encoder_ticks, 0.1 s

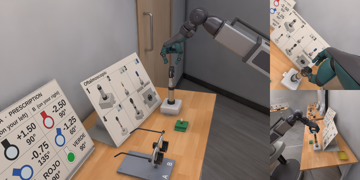R joints -12 120 123 2 -83 -3, 663 156 260, 0 0 -100, 96 28 0, 35, tips 15 23 122, 24 73 123, 6 72 123, -9 31 78, -18 32 71. Torso joints 510. Base. Camera 125 1097 646, 57 -70 -44, -79 -61 -5
1911,3411,123,2076,1104,2010,35,15,23,122,24,73,123,6,72,123,-9,31,78,-18,32,71,510,0,0,2048

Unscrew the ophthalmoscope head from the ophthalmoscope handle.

1911,3393,113,2080,1123,2003,14,15,35,122,24,62,123,6,61,123,-9,32,78,-17,32,71,510,0,0,2048
